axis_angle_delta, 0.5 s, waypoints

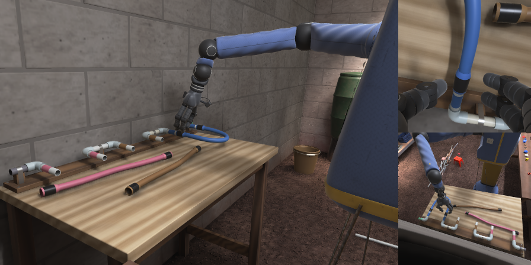R 925 -196 97, 31 8 -95, -32 95 -3, 51, tips 0 -37 176, 15 36 178, -15 36 178. Base. Camera -26 760 395, 65 -72 -24, -74 -67 4

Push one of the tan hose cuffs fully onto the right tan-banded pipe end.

position: -3.7 1.6 0.4; rotation: -0.52 0.07 0.85 31.2; gripper: 5.1; thumb: 0.0 0.0 0.0; index: 0.0 0.0 0.0; middle: 0.0 0.0 0.0
base: 0.0 0.0 0.0
